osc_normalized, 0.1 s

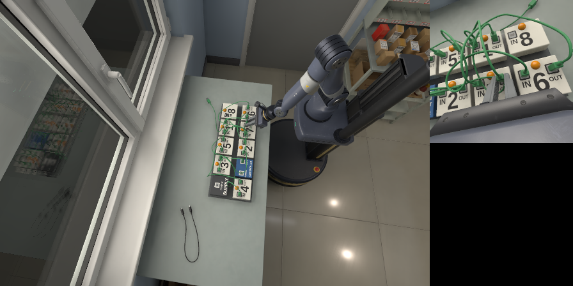R 453 127 851, 62 2 -78, 2 -100 -1, 15. Base. Camera 565 715 1935, 5 -38 -93, -99 -13 -1

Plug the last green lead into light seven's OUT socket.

[0.000, 0.000, 0.000, 0.000, 0.000, 0.000, 1.00, 0.000, 0.000, 0.000]
